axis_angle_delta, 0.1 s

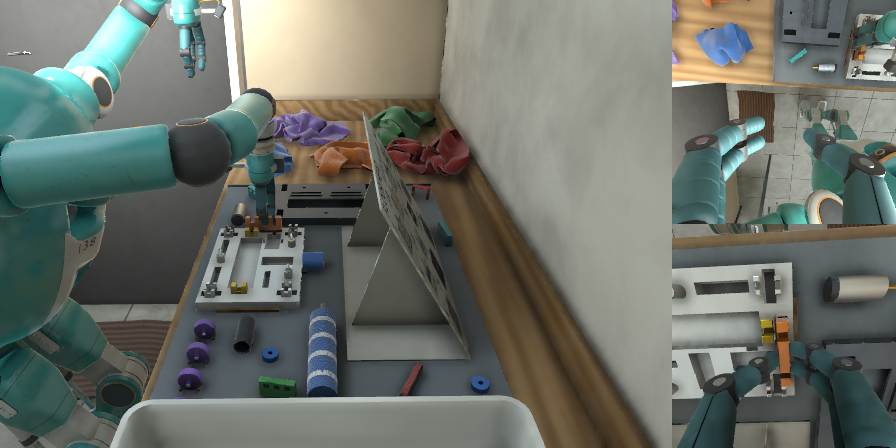R 450 112 61, 0 -1 -100, 0 100 -1, 7, tips 0 -12 145, 12 12 146, -12 12 146. L 287 333 320, 0 0 -100, 0 -100 0, 42, tips 0 30 145, 12 -29 146, -12 -29 146. Base. Camera 584 -901 606, 1 87 -49, 100 -2 0

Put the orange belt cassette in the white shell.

right position: 0.0 -0.1 -0.1; rotation: 0.87 -0.47 -0.14 3.6; gripper: 0.0; thumb: 0.0 1.1 -0.4; index: 0.0 -1.0 -0.4; middle: 0.0 -0.8 -0.3
left gripper: 4.2; thumb: 0.0 0.0 0.0; index: 0.0 0.0 0.0; middle: 0.0 0.0 0.0
